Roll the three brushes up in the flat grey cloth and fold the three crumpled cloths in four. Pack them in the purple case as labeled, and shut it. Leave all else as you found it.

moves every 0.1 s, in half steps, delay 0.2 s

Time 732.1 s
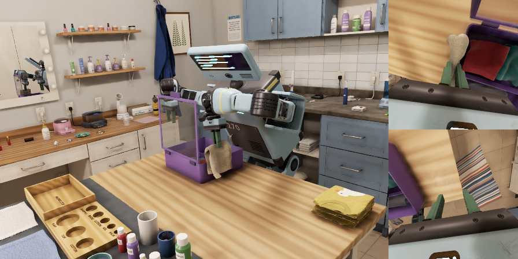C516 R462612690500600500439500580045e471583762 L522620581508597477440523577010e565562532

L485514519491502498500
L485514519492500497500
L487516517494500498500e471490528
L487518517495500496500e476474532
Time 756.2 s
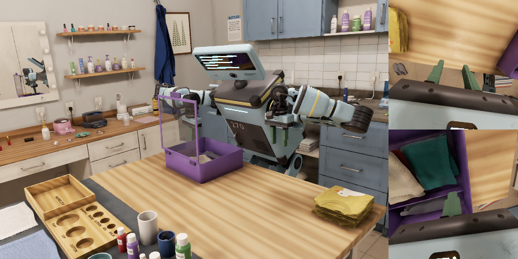C516 R495626642494599509439490578000e456569702 L587610552500600500440500580045e658583537

L497500498 B465500501
B481500501
hold
hold
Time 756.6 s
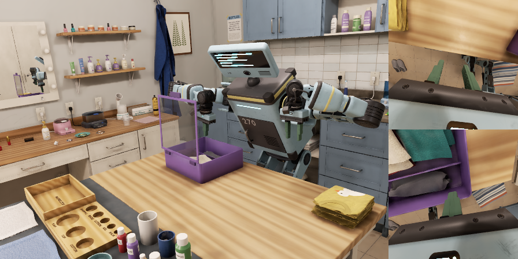C516 R513626655493599508438489578000e472569714 L605609565500600500439500579045e675583550

hold
hold
hold
hold
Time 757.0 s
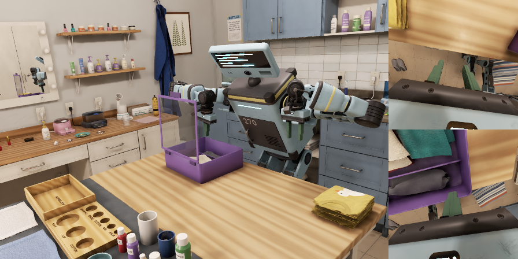C516 R513626654494599509438490578000e473569714 L605610565500600500439500579045e676583551

hold
R497484490499500502510
R495462481496500502517
R490440467494500505500
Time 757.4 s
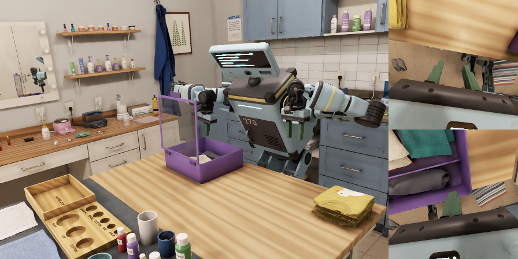C516 R513626655494599508438490578000e473569714 L605610565500600500439500579045e676583551

R486426459492500507511
R486420456491500505500e517456481
R486420456491500505511e518456483
R487418457492498507500e519458479
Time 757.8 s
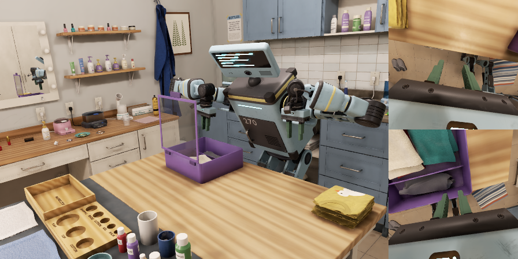C516 R511614648490599504439491578028e475563712 L606610566500600500439500579045e676583551

R487418455491498508511e520460477
R487418455489500507500e522462479
R486420456491500505511e523464477
R486420456491500505500
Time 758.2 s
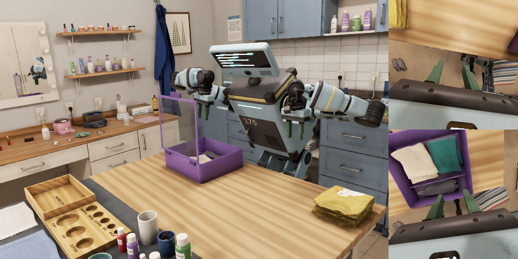C516 R508597639486599498439493579051e479554707 L605610566500600500439500579045e676583551

R486420456489500507511
R486418456491500508500
R487418455492500507511
R487418455491500505500
